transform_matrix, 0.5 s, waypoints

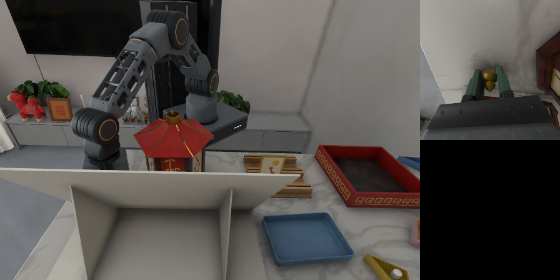R 276 -483 24, 0 0 -100, 35 94 0, 27. Base. Camera 744 -574 462, -61 56 -56, 66 75 4
matrix: -0.936 0.353 0.000 0.276 0.353 0.936 -0.005 -0.483 -0.001 -0.005 -1.000 0.024; gripper: 0.027
base: 0.000 0.000 0.000

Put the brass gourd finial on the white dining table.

matrix: -0.936 0.352 0.000 0.276 0.352 0.936 -0.005 -0.483 -0.001 -0.004 -1.000 0.019; gripper: 0.050
